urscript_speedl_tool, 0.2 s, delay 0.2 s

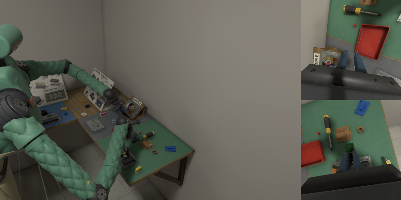R -60 1038 1278, 38 88 29, 59 1 -81, 13. L -174 1000 1555, 45 87 19, -69 48 -54, 22. Base. Camera 1177, 2 49 87, 100 -4 0

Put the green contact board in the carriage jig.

speedl(in_tool([-0.181, 0.075, 0.007, 0.00, 0.00, 0.00]), a=5) # right
rq_move(255) # right
speedl(in_tool([0.002, -0.002, 0.003, 0.00, 0.00, 0.00]), a=5) # left
rq_move(204) # left
set_base([0.000, 0.000, 0.00])
